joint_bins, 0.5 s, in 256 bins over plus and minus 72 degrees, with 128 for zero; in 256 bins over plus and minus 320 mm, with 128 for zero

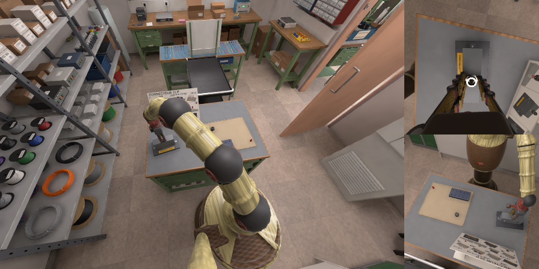R joints -31 45 25 66 0 44 -70, 634 364 128, -1 -1 -100, 98 20 -1, 29. Torso joints 411. Base. Camera 49 182 1027, 52 -12 -85, -22 -98 1

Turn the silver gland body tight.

128 127 129 129 128 127 222 29 128 128 128 128
